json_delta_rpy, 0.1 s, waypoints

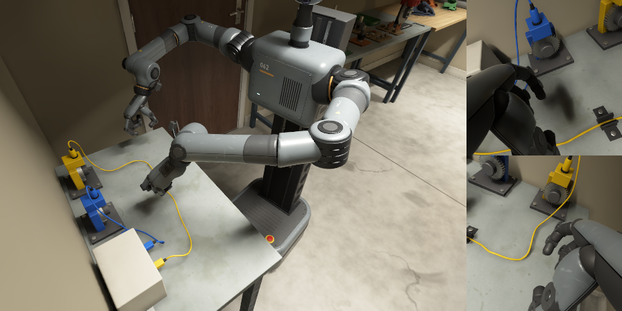R 463 -353 103, -7 32 -94, 95 -26 -16, 29, tips 17 15 108, 27 78 109, 6 44 75, -13 40 67. L 578 -97 98, -19 -27 -95, -98 11 16, 29, tips 17 -15 108, 27 -77 109, 6 -44 75, -13 -41 67. Base. Camera 881 416 769, -57 -45 -69, -65 75 5

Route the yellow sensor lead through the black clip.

{"done": true}
